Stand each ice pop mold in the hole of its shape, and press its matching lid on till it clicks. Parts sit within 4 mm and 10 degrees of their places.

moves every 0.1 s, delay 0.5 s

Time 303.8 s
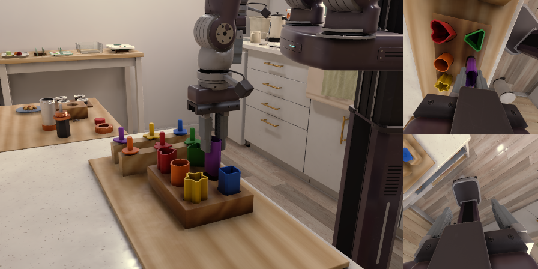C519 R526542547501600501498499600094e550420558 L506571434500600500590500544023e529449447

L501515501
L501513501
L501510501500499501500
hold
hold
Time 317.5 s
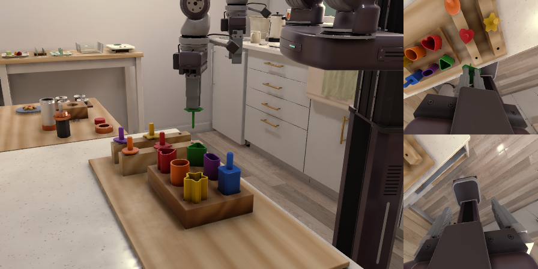C519 R526542548501600500498500600094e550420558 L496556467500600501524499597012e530438469

hold
hold
hold
L500508500
L500517500
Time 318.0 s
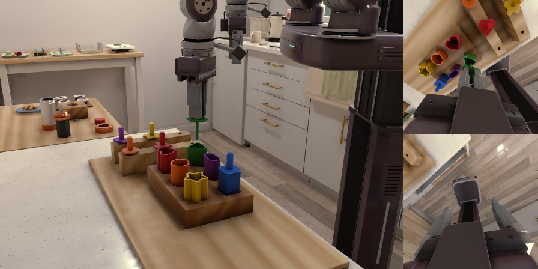C519 R526542547501600501498499600094e550420558 L498559450500600500541500591012e530441460

L500523500
L501524500
L501521500
L501515500
L501511501
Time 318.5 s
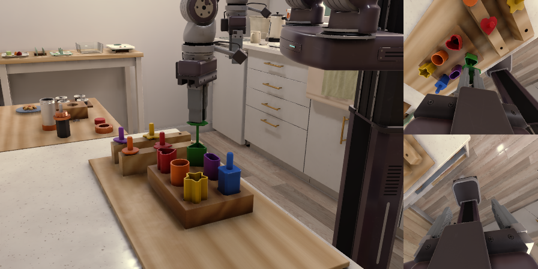C519 R526542547501600501498500600094e550420558 L498562450500600500541500591012e528444460

L502509501
L501508501
L501511501
hold
hold
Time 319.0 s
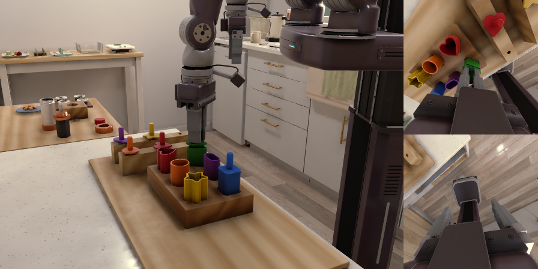C519 R526542547501600501498499600094e550420558 L498573450500600500541500591012e523452458

hold
L502505500500500499500
L502500500500500499512
L502499501
L501499501
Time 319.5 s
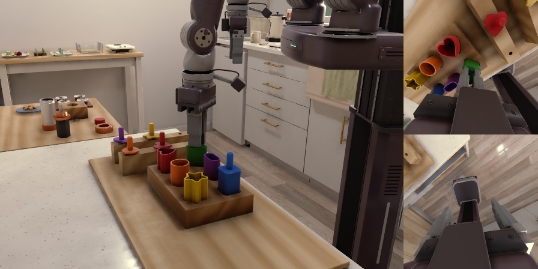C519 R526542548501600500498500600094e550420558 L498574450499600500541500591012e523452458

hold
L501497501
L501490501
L500481501
L496470506
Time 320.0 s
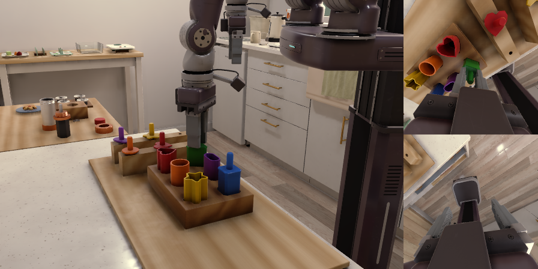C519 R526542547501600501498499600094e550420558 L498574450500600500541500591024e523452458

L491466513
L482474524
L475488534500500500512
L470499539
L468503540501499500500
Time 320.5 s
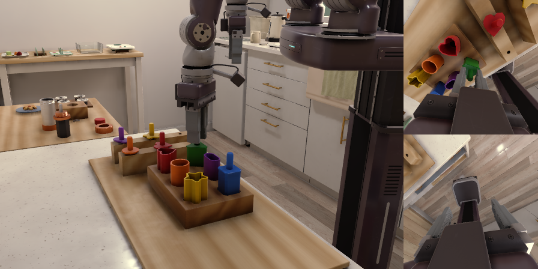C519 R526542547501600501498499600094e550420558 L497567451500600500541500591024e526446460

L469505540
L470506539
L471509538
L473513535
L481516526
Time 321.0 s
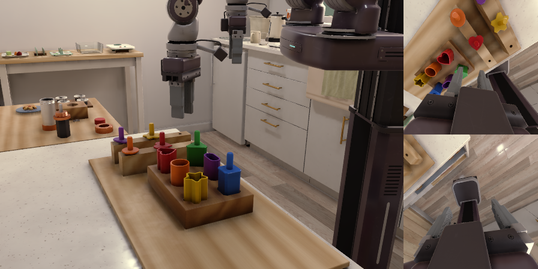C519 R526542547501600501498499600094e550420558 L486560465500600499541501591036e523446471

L489516515
L496510506
hold
hold
hold
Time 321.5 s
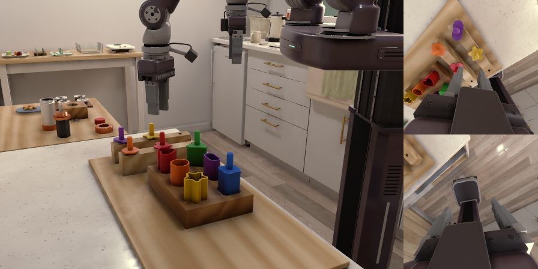C519 R526542548501600501498499600094e550420558 L470565484500600500540500592036e515456482

L498505500
L496512499
L497518499
L499520499
L501519499
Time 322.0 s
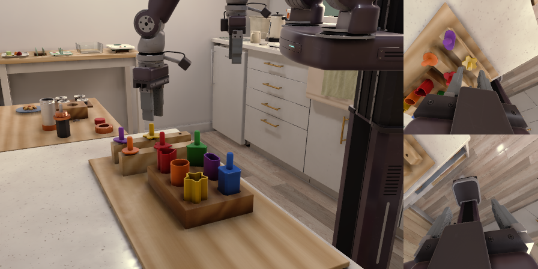C519 R526542547501600501498500600094e550420558 L469569486500600500540500592036e514459483

L501515500
L502508500
L501503500
hold
L501499500500500500464
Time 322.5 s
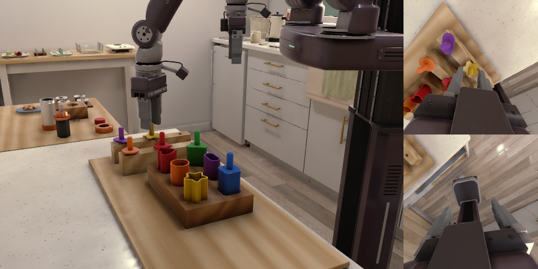C519 R526542547501600500498500600094e550420558 L467577486500600500540500592036e511466483

hold
hold
hold
L501497500
L501488500
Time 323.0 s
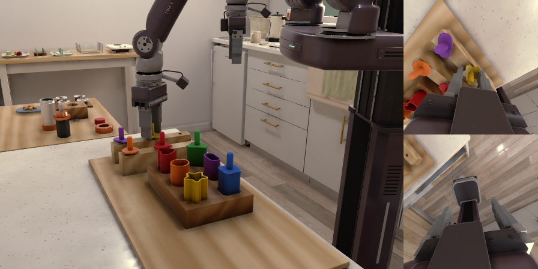C519 R526542547501600500498500600094e550420558 L467580485500600500540500592032e510468483

L501477500
L501462499
L503452495500499500500
L508454483500498499500
L514463469500496499500
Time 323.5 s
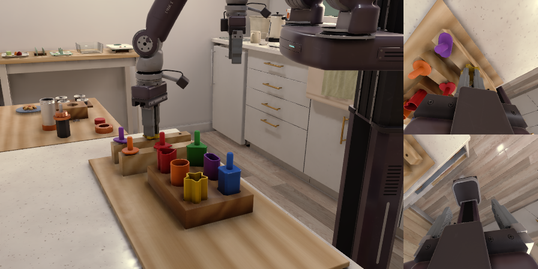C519 R526542547501600500498500600094e550420558 L467579485500600500540500592012e510467483

L518477457500494499500
L521488450499493499500
L522495448499492499500
L523497448499491500500
L523498448499490500500
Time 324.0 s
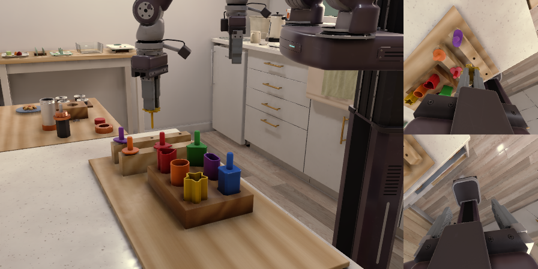C519 R526542548501600500498500600094e550420558 L470558479499600500537500593012e518450478

L523498448499489500500
L522498448499490499500
L522498448500490499500
L522498448500491500500
L523499448499492500500
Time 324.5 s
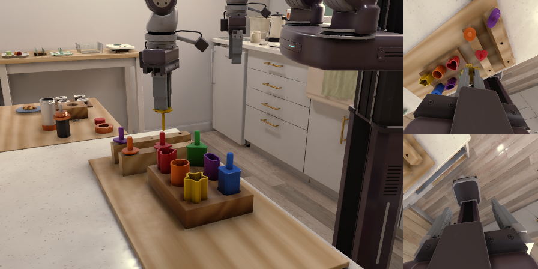C519 R526542547501600500498500600094e550420558 L481555453499600500523500597012e524444463

L523501448499494500500
L521504452499495499500
L516510465
L509514479
L505511491
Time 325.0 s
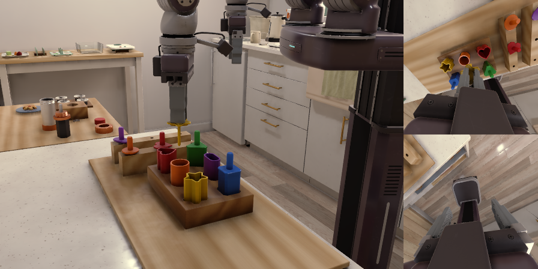C519 R526542547501600500498500600094e550420558 L491554426499600501506499600012e531444448

hold
hold
hold
hold
hold
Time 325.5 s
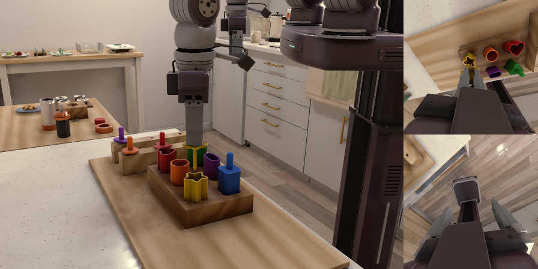C519 R526542547501600501498499600094e550420558 L498559410500600500502500600012e533449438

L500507500
L501516500500499501500
L501523501
L501524501
L502521501
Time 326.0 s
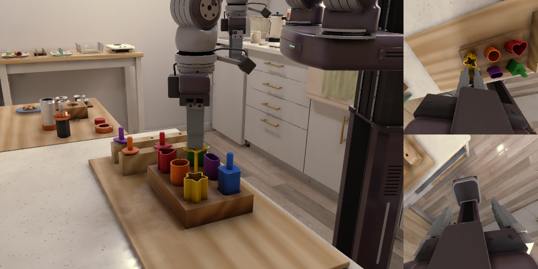C519 R526542547501600501498499600094e550420558 L498559410500600500502500600012e533449438

L502516501
L501511501
L501508501
L501507501
L501510501
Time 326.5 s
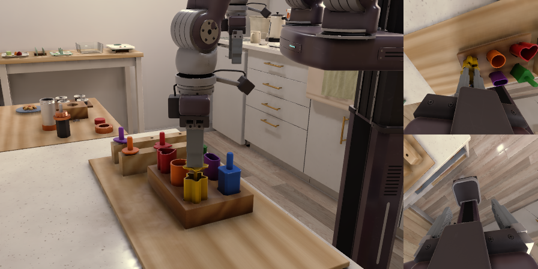C519 R526542547501600501498499600094e550420558 L498570409500600501501499600012e530457435

L502510501
L502510500
hold
hold
L502504501
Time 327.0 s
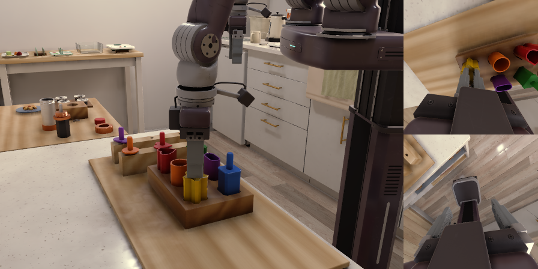C519 R526542548501600500498500600094e550420558 L498574410499600500501500600012e529459434

L502500501500499499512
L501499501
L501498500500500500500
L501498501
L501497501
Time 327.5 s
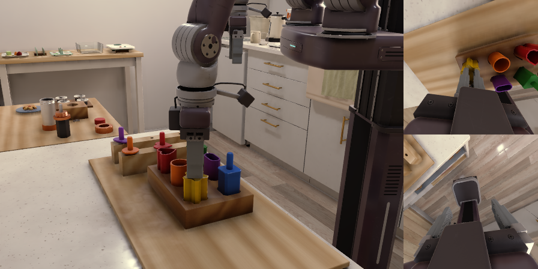C519 R526542548501600500498500600094e550420558 L498574410499600500501500600012e529459434

L501488501
L500477502
L496465507
L490461515
L479471528500501500500
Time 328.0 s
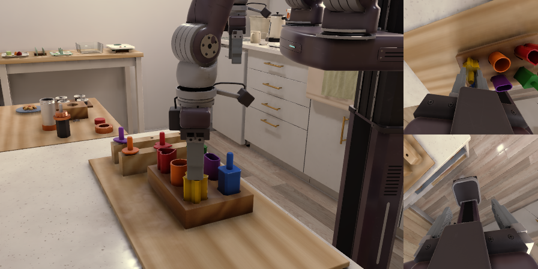C519 R526542547501600501498499600094e550420558 L498573409500600500501500600024e529459434

L471486538500502500512
L466498543501503500500
L465504544501503500500
L466506544500503500500
L466506544500504500500
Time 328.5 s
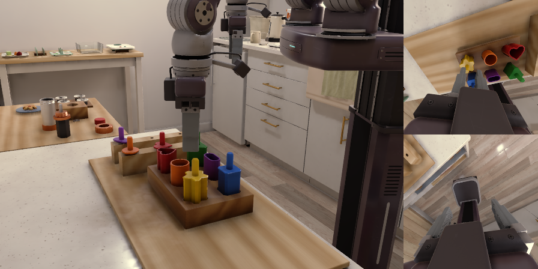C519 R526542547501600501498499600094e550420558 L494559415499600499501501600024e530448441

L467505544501504500500
L466506544501503501500
L467510543500502501500
L469514540500502501500
L477516530
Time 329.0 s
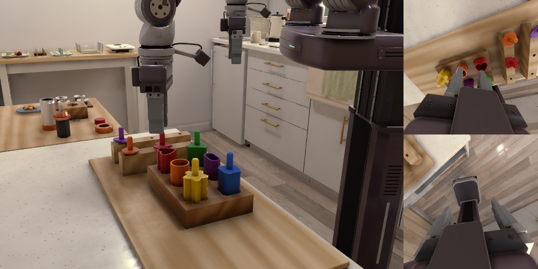C519 R526542547501600501498499600094e550420558 L475560437500600499507501600036e520452454

L487517518501501501500
L495511508
hold
hold
L501499501500500500500
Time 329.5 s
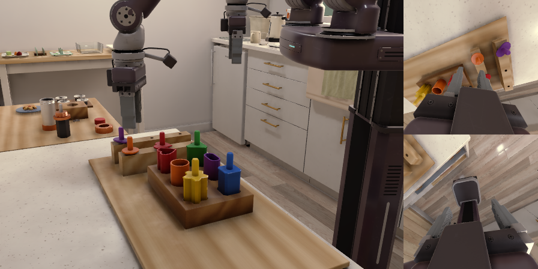C519 R526542547501600501498499600094e550420558 L459566457500600499511501599036e511463466

hold
hold
L501506500
L502513500
L503518500
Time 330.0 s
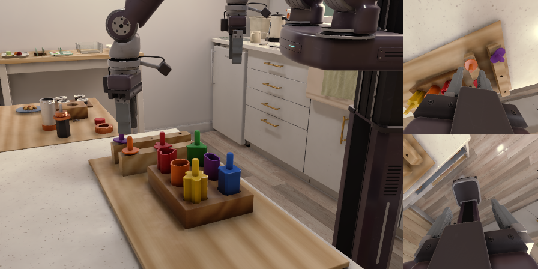C519 R526542547501600501498499600094e550420558 L458569459500600500511500599036e510466467

L502520501
L501519501
L501515501
L501508500
L501502500
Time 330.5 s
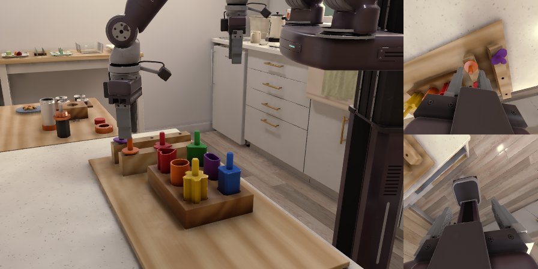C519 R526542547501600501498500600094e550420558 L458574459500600500511500599036e509470466

hold
L501499501500500500464
hold
hold
hold
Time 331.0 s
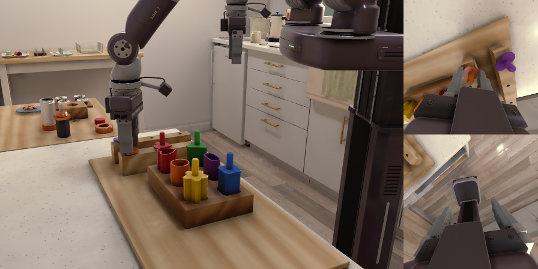C519 R526542547501600501498500600094e550420558 L458580459500600500511500599036e508475466

L502497500
L502489500
L501478500
L502464499
L505454497
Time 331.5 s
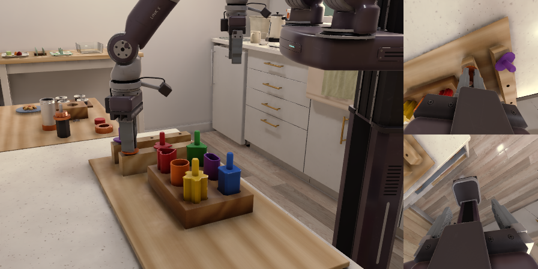C519 R526542547501600501498499600094e550420558 L458580459500600500511500599012e508475466

L514456487
L525465476
L533478467
L536487463
L538493462
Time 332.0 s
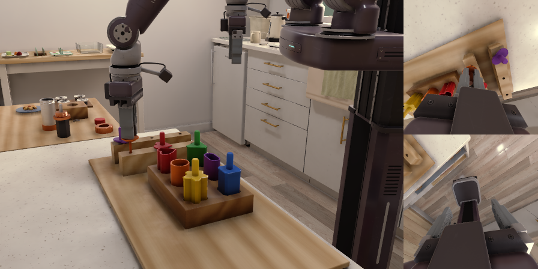C519 R526542547501600501498499600094e550420558 L459567458499600500511500599012e511464466

L538495462
L539497462
L536500464
L527506473
L517510484
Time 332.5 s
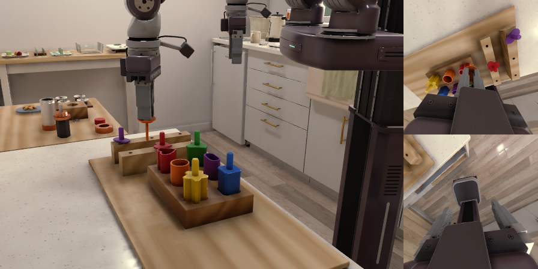C519 R526542547501600501498500600094e550420558 L474556442499600501511500599012e521450457

L508509494
L503503499
hold
hold
hold
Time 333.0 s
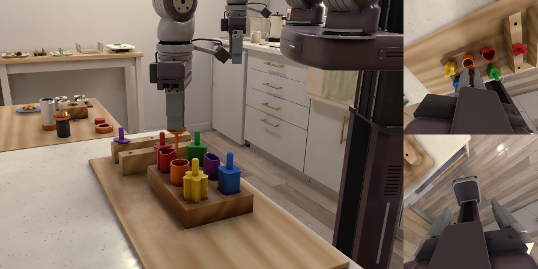C519 R526542547501600501498499600094e550420558 L489558426500600501511499599012e528447447

hold
L500507500
L499516500
L500523500
L500525500
